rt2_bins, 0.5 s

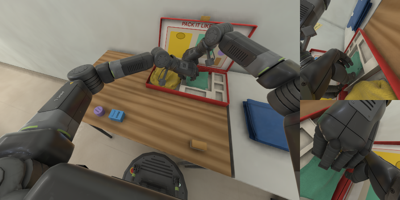R 677 -81 57, 34 -27 -90, 8 96 -26, 17, tips 15 31 125, 21 62 125, 4 64 125, -13 63 121, -27 65 109. L 587 -74 54, 42 -27 -87, 8 96 -26, 21, tips 15 -29 124, 21 -65 126, 4 -65 125, -12 -65 122, -27 -67 109. Base. Camera 150 19 454, 53 16 -83, 24 -97 -4

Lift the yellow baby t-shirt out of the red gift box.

0 128 128 130 128 128 128 211 128 128 128 128 128 128 128 127 129 128 128 128 128 128 128 128 129 129 128 128 128 197 128 128 128 128 128 128 128 128 128 128 128 128 128 128 128 128 128 128
